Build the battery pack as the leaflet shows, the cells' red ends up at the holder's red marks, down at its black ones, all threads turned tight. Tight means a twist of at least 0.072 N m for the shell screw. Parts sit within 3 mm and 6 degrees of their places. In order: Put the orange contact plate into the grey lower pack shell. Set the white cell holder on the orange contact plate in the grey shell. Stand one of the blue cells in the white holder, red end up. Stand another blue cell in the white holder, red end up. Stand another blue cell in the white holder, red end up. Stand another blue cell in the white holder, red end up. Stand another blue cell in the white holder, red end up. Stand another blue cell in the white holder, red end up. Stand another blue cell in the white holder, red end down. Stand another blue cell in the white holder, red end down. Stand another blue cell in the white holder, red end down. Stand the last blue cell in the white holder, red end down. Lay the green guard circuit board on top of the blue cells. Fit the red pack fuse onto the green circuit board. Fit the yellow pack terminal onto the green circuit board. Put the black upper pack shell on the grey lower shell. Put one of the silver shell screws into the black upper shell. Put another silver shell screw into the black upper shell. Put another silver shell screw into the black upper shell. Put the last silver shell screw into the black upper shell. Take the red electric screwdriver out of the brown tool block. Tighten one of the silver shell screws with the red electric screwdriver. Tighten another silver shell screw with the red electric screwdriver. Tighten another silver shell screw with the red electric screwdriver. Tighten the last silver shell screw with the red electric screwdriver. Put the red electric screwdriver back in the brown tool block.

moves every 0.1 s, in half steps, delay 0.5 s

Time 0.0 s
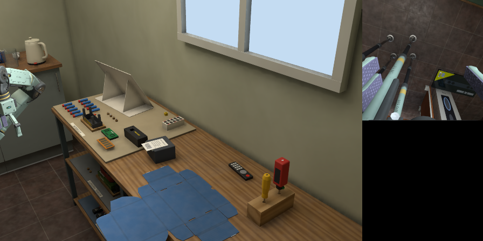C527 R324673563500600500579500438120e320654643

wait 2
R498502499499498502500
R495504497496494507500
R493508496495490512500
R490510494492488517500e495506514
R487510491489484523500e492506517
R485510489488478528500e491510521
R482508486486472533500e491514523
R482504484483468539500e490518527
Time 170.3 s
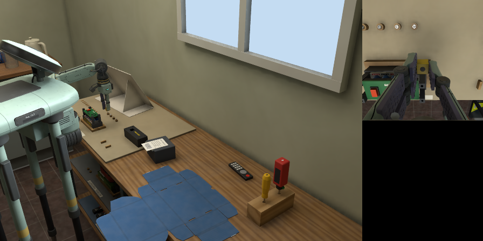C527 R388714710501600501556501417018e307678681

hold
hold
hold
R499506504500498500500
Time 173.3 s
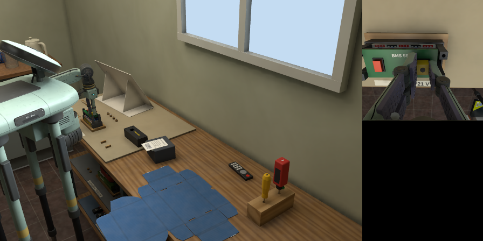C527 R370720707501600501558501418017e291681667

hold
R500504500500502500500
R500508500500502500510
hold
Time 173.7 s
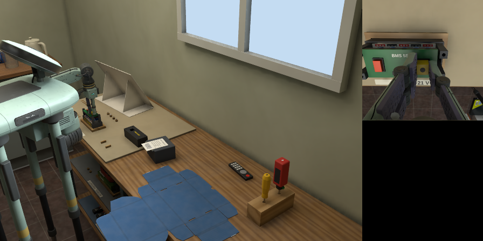C527 R370719707500600500558500418018e292681666

hold
hold
hold
hold
hold
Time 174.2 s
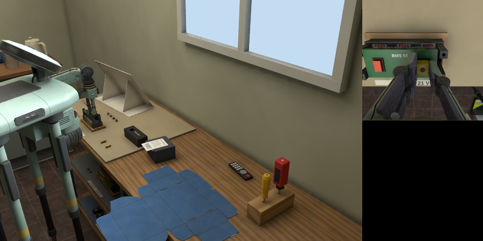C527 R370720707500600500557500418018e292681667

hold
R502472500
R509446494500506500509
R541448473500532500500e530474521
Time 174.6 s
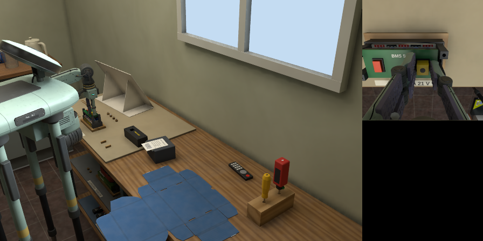C527 R370720707500600500557500418026e292681667

R578472451500560502517e549484546
R606494438500580502500e566494566
R611508433500584500514e576504572
R613514432498586499500e586506573
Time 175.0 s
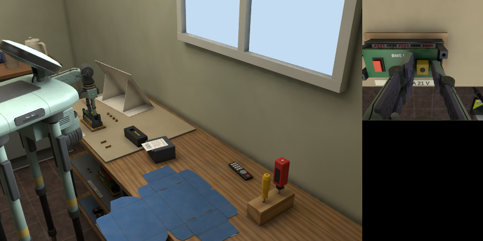C527 R370718707500600500557500418028e292680667

R614518430498586500517e599510574
R616520429500586500500e613510571
R611520433500584498513e617514561
R606522436500580498500e618512551
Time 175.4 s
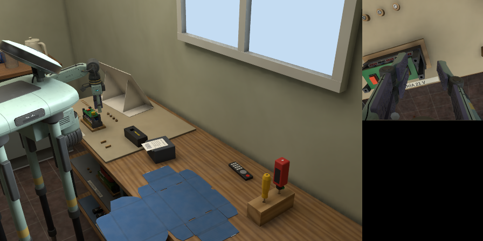C527 R384711698499600501524501403046e301677675

R595526443498570499508e611514538
R572534457500552498500
R543538475500532498500
R518526489500514498500
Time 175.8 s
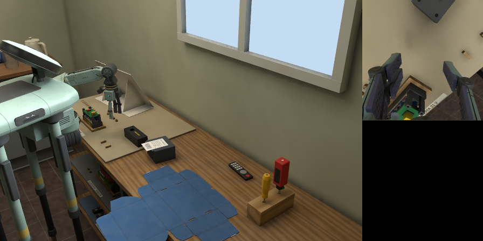C527 R408715684499600501463500407067e321678690

hold
hold
R500500502500500500500
hold
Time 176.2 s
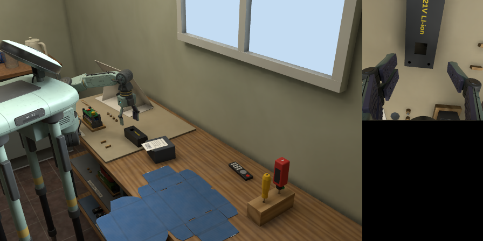C527 R427720673499600500423500437078e344680699

R500502500
R498514499
R498528499
R500538498500502500500
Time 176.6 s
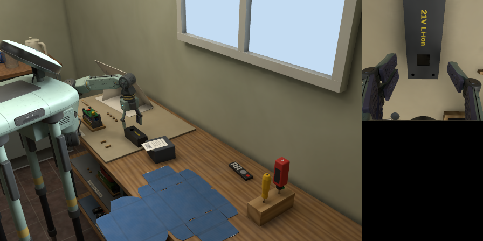C527 R429723671500600500419500442078e346683700

R500536498e495514503
R500532500
R498522500
R500512500
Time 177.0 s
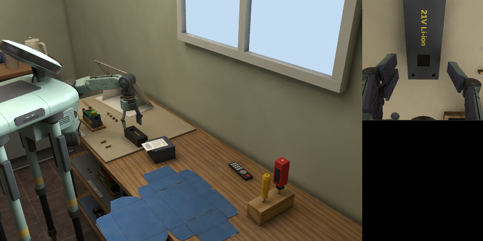C527 R429724671500600500419500442078e346683700

hold
hold
R500500500500500500475
hold
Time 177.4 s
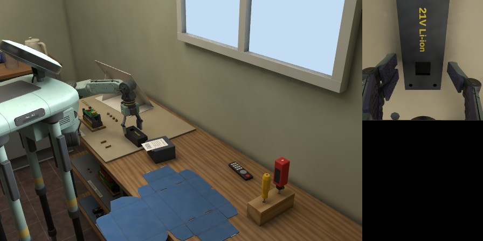C527 R429731671500600500418500443078e346686701

hold
hold
hold
hold
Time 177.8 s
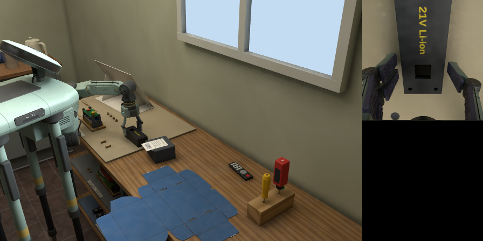C527 R429733671500600500418500443078e345687701

hold
hold
R500500500500500500490
hold
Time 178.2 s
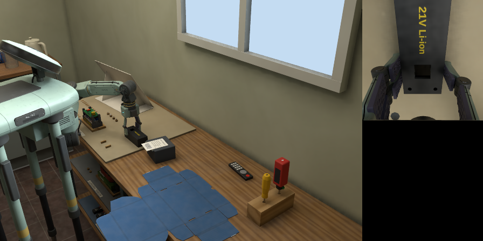C527 R429733671500600500418500443060e345687701

hold
hold
hold
R498474500500496500500
R493450504500490500500
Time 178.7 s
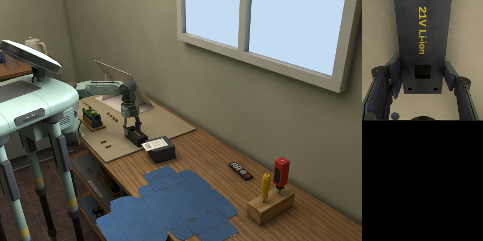C527 R429733671500600500418500443060e345687701

R477442514500468500500e469462485
R459450527500442500500e445460477
R447460536500424500500e429462471
R443468537500416500500e423466466
R441474537500414500500e424464459
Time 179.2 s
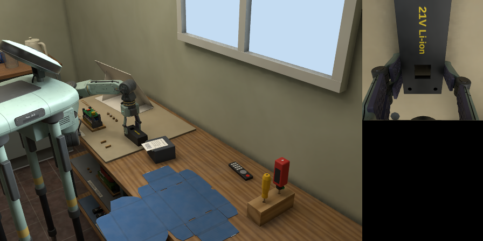C527 R429730671500600500419500441060e345687701

R442478539500414500500e427464455
R442478539500414500500e431468454
R440478540500412500500e435468448
R439478538500414500500
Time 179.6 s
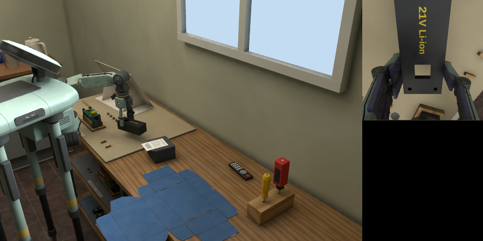C527 R420720677500600500451500413060e336679696

R441478537500414500500e450496465
R442478539500412500500e455502468
R442480539498414500500e459514477
R440478540500414500500e462506470
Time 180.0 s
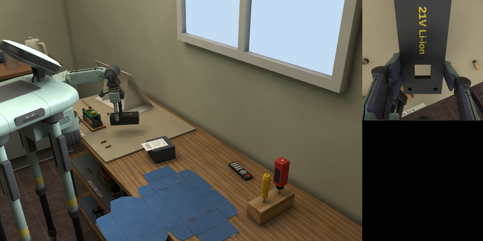C527 R408715685500600500513500401060e320672687

R440478540500414500500e463500468
R440478540500412500500e467498467
R441480537500414500500e473504474
R441480537500412502500e475504475
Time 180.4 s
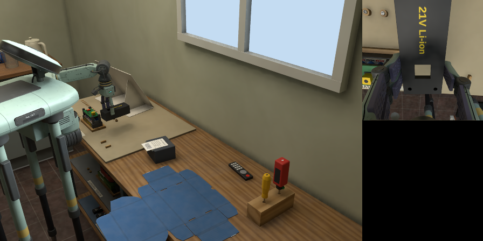C527 R395711693500600500569500428060e309669678

R441482537500414502500e477500475
R447488534500422500500e480500476
R452494531500430500500
R467508523500450500500
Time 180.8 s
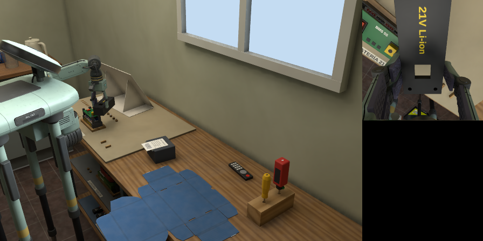C527 R383706701501600500598499481060e301670672

R481518513500470502500
R491516506
R497506503502496500500
R500500500
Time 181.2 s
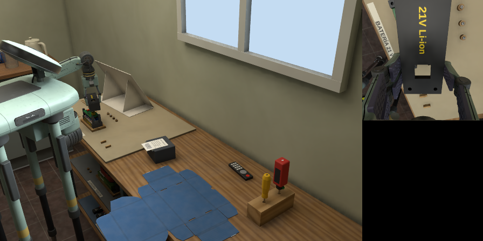C527 R371703708501600500592500540060e296671667

hold
hold
hold
R510508483
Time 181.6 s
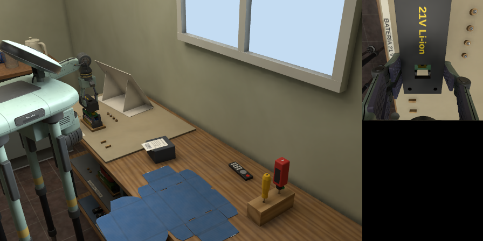C527 R367706711500600500582500557060e294671664

R519516470
R516518475498502500500
R508516490
R502514500
R500514500
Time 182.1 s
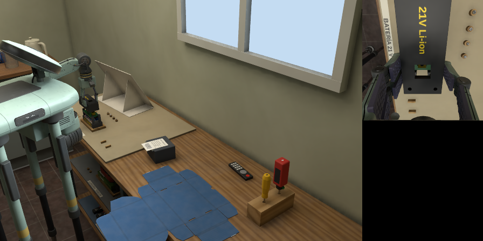C527 R367706711501600500582499557060e294671663

R500512500
R498512500
hold
hold
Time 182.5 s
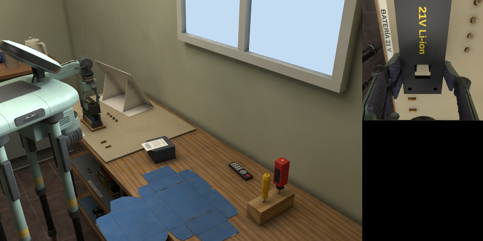C527 R370709706500600499582500557060e294672664

R500500500
hold
hold
R500504500
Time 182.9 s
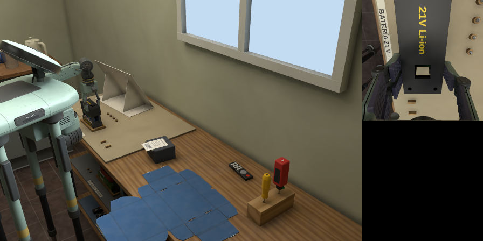C527 R370712706500600500582500557060e293673664

R500508500
R500510500e497498497
R500510500
hold
hold
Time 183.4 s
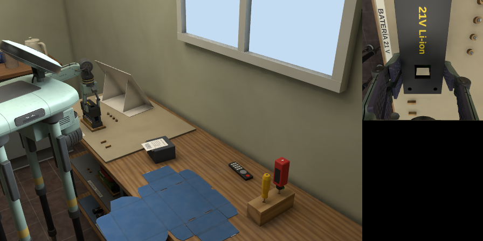C527 R370713706500600499582500557060e293674664

hold
R500512500
R500526500
R500534500
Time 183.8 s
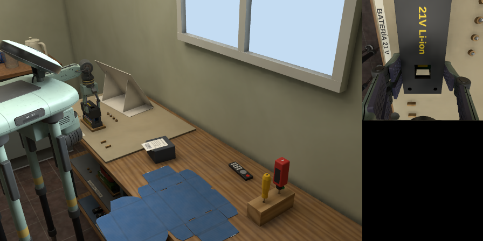C527 R370714706500600499582500557060e293674664

R500532500
R500524500
R500516500
hold
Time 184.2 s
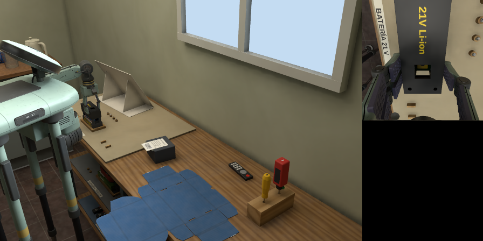C527 R370717706500600499582500557060e292674664

hold
hold
hold
R500502500500500500510
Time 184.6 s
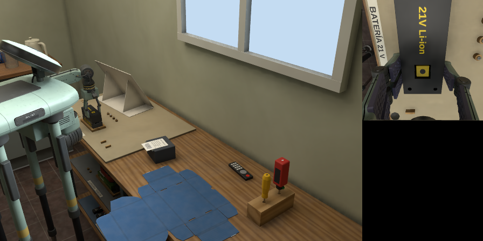C527 R370722706501600499582499557060e291677664

R500502500500500500507
hold
hold
hold
hold
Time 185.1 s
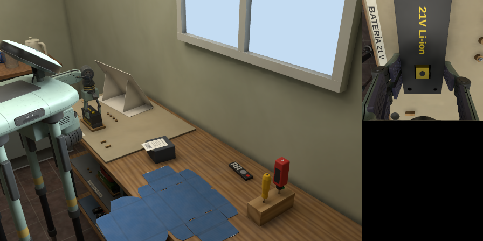C527 R370723706500600499582500557060e291678665

R500472500
R501444504500504500485e512472497
R508432523500522500500
R515440544500542500473
R518458555500550500500
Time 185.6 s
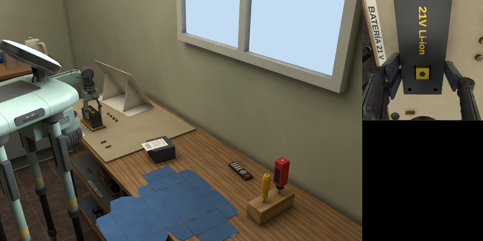C527 R370723706500600499582500557067e291678665

R518478553500550500471
R517492551502552500500e530512538
R518500555502556500479e532508535
R520512563502568500500e534498530
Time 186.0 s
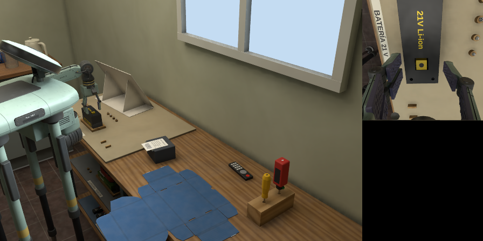C527 R370714708500600499585500552063e294674665

R521526569502576501495e538508536
R520534565502574501500e536522538
R519540557502566500500e528520530
R514542548502556500500e521506517
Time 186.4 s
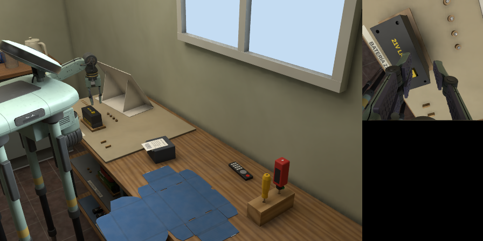C527 R374708719501600499598500518030e301676675

R513542542502552500500e518510516
R515548544502554500500e520528524
R514558548502558500500e521540528
R511560536502544500500e516534521
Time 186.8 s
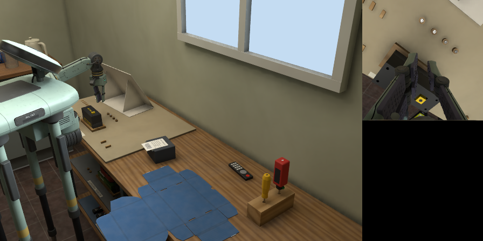C527 R378712733500600499595500467016e309678682

R507552521502528500500
R502530510
hold
R500500500500500500500
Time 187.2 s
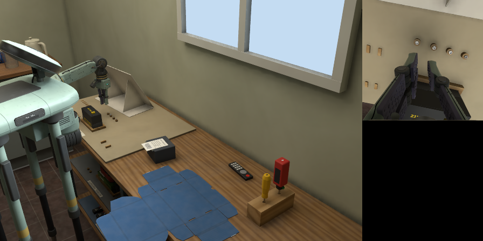C527 R381721742500600499574500433016e313682687

hold
hold
R500516500
R500530500
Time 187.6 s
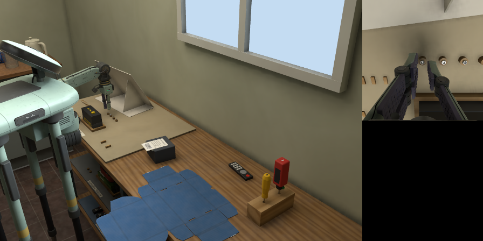C527 R383731748500600500557500418016e315688690

R500534500
R500526500
hold
R500504500
hold
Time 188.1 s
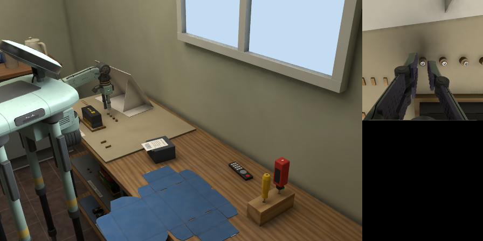C527 R383732748500600500557500418016e315689690

R500500500500500500491
hold
hold
hold
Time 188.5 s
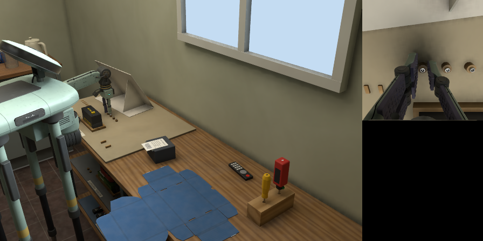C527 R383738748500600500557500418016e314692691

hold
hold
R500500500500500500497
R500500500500500500497
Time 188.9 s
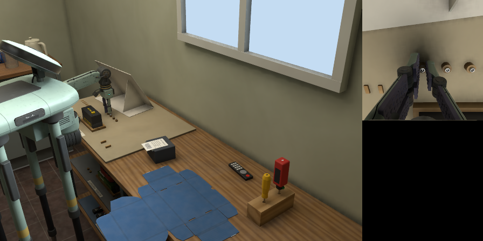C527 R383738748500600500557500418009e314692691

R500500500500500500497
R500500500500500500497
R500500500500500500497
R500500500500500500497
R500500500500500500497
R500500500500500500497
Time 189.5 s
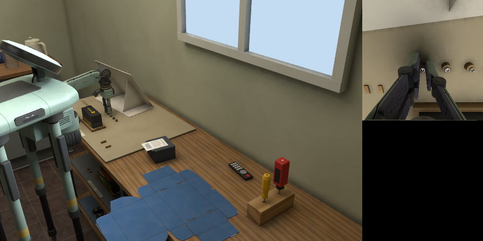C527 R383738748500600500557500418009e314692691

R500500500500500500497
R500500500500500500497
R500486500500500500497
R497462497500500500497
R487436489500500500497e492462485
R470420479500500500497
R460418473
R460428471500500500497
R457438470
R447438462e466470463
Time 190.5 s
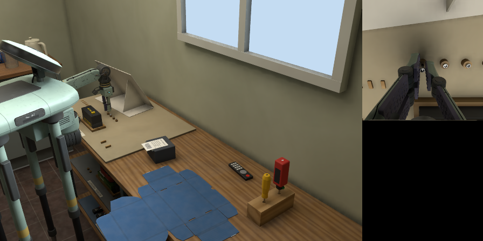C527 R382733747500600500557500418008e315690690

R437444456e456460447
R434460453e453452436
R437482454e452474440
R438500458e451498446
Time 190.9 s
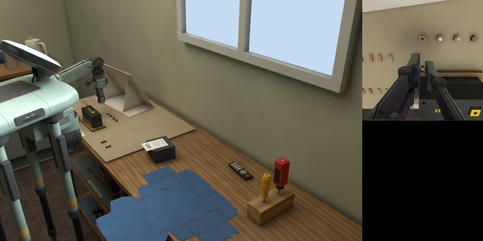C527 R375717742500600501557500418008e310683685

R448518464e457516459
R465534476e466520470
R483532488e482514486
R493516496e493510496
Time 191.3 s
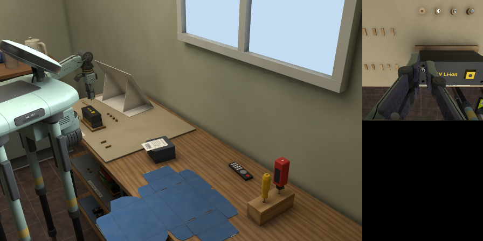C527 R362707733500600501557501418008e301675674

hold
R500500500500500500497
hold
hold
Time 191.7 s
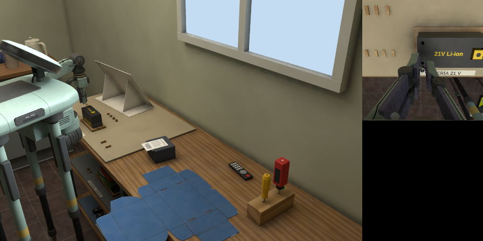C527 R353711726500600500557500418008e292677665

hold
R502504500
R502508500
R500510500
R500512500
R500514500
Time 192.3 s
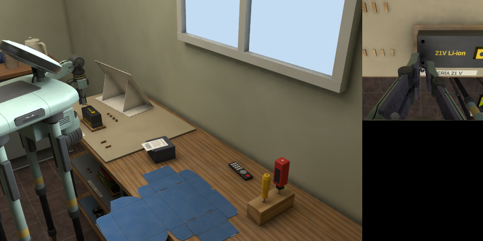C527 R352712726500600500557500418008e291678664

R500514502
hold
R500504500
hold
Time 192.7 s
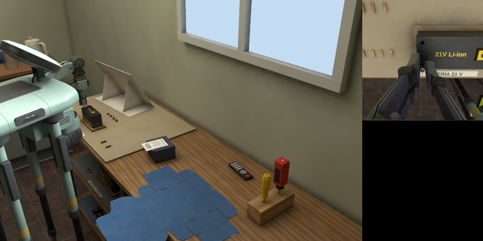C527 R352714726500600500557500418008e291679664

hold
R500502500
R500506500
hold
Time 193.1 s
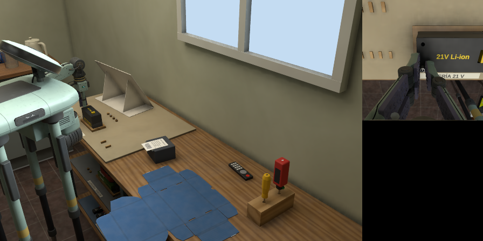C527 R353716726500600500557500418008e291680665

hold
R500500500500500500510
R500500500500500500506
hold
hold
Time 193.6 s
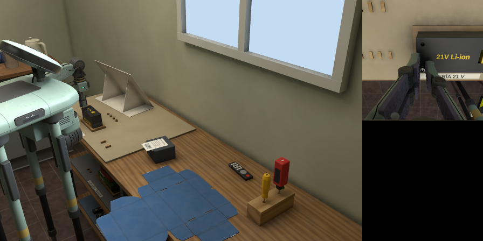C527 R352717726500600500557500418009e290681665

hold
hold
R511484503
R527470510
